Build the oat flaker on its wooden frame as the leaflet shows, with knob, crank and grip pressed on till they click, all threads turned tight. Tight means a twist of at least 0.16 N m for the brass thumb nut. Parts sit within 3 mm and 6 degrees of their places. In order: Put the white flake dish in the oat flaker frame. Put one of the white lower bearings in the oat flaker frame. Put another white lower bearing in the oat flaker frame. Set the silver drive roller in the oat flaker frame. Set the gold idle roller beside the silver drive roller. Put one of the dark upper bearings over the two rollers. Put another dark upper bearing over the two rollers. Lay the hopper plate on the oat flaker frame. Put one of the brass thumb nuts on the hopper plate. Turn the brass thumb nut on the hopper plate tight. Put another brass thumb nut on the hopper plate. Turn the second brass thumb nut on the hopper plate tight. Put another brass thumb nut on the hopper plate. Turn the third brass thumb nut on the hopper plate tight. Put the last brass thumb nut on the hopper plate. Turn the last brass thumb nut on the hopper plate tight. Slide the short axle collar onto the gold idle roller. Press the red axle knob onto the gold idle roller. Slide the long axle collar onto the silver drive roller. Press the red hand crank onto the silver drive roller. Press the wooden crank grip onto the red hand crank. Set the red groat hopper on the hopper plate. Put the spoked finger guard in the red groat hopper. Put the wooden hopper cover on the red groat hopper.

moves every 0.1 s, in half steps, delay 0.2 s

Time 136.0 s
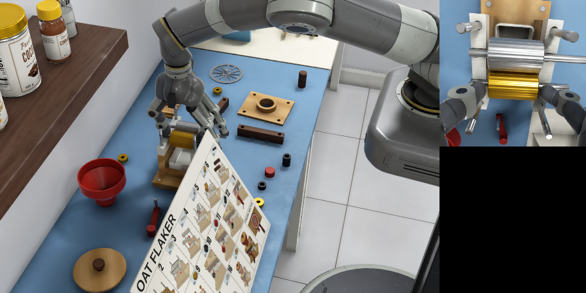C543 R474742527501600499596499474070t500453676i530602673m500546678r470601673e530620466

R500476500t500490500i500513490m500510500r500512491
R500450500t500482500m500518500r500508493
R502440503501492502500t500479500i500503497m500524500
R504444510502484503500t500476500i500505496m500524500r500503497
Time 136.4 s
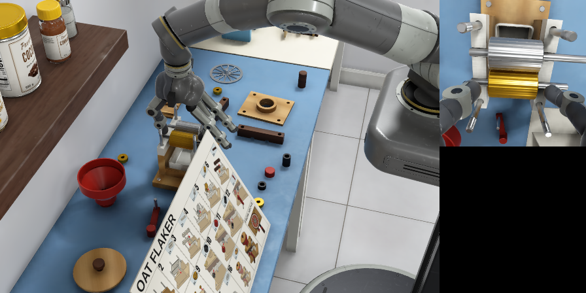C543 R474739527501600499596499474084t500446676i530622660m500553678r470620661e532617466

R508454531500472504500
R514466560500462507500t500489500i500504497
R522482586500458512500t500492499
R529496600501456513500t500495500
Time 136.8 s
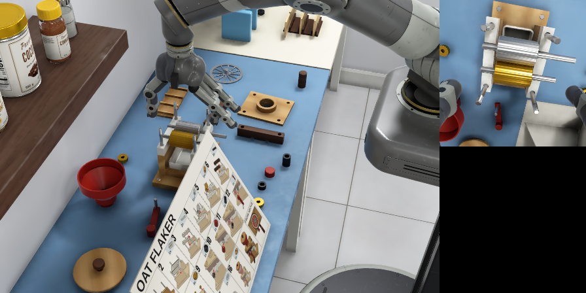C543 R475727532498600500599502490135t500421676i530625657m500580679r470624657e536608472

R531512604503456512500t500498500
R533528600506454513500
R533544593510452512500
R538556585514448510500
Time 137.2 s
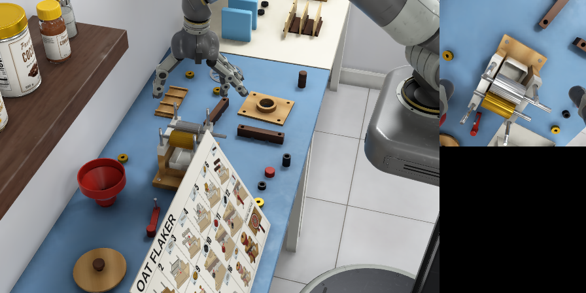C543 R481728554488599499596511524141t500416676i530624658m500580679r470624657e537602492

R540568574517444508500
R543576563521440503500
R543580556523436499500
R537576547523438499500
